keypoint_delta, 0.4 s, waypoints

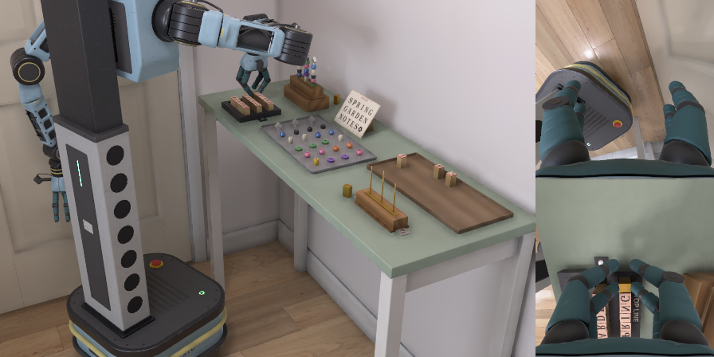R -59 762 2047, -7 98 19, 90 -2 44, 12, tips 19 -14 131, 19 14 131, -19 15 131, -19 -15 131. L -701 1161 1983, 0 100 0, -3 0 100, 112, tips 19 66 131, 19 -66 131, -19 -66 131, -19 66 131. Base. Camera 1626, -1 47 88, 100 1 0

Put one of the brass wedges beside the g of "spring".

R500500500495500498504500502t500498500i500503500m500492496r500507496 B500500500
